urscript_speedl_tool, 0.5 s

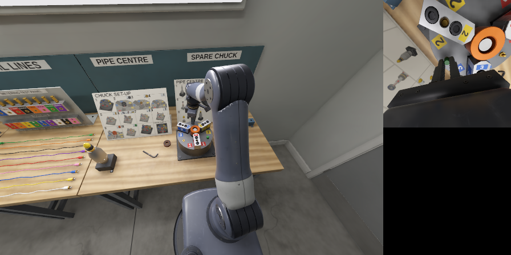R 10 581 536, 0 100 -1, -20 -1 -98, 14. Base. Head -5 50. Camera 699, 0 77 64, 100 0 0

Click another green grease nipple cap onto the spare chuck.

speedl(in_tool([0.000, 0.001, 0.001, 0.00, 0.00, 0.00]), a=5)
rq_move(190)
set_base([0.000, 0.000, 0.000])
set_head([0.00, 0.00])
